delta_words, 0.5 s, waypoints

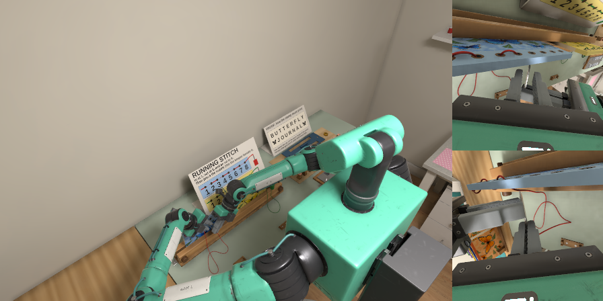R -100 1138 764, -48 79 -39, 59 61 53, 2. L -133 1131 784, 48 78 39, 60 -62 50, 18. Base. Camera 1279, -3 66 75, 100 5 0

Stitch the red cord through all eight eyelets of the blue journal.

R left 16 away 19 tipaway 0 close 2 L left 47 up 30 away 18 tipaway 1 B500500500
